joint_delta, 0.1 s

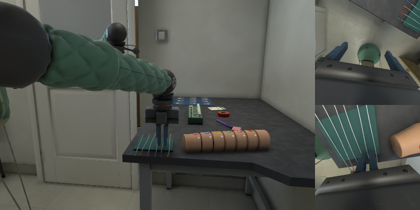R joints 92 36 -102 100 -90 79 -17, 791 -113 812, 0 0 -100, 99 -17 0, 10. L joints 92 52 -81 125 96 -98 74, 616 179 989, 0 0 -100, 0 -100 0, 110. Torso joints 567. Camera 729 -882 1112, 6 98 -21, 100 -6 0

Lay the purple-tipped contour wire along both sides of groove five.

R496499499499497497500500
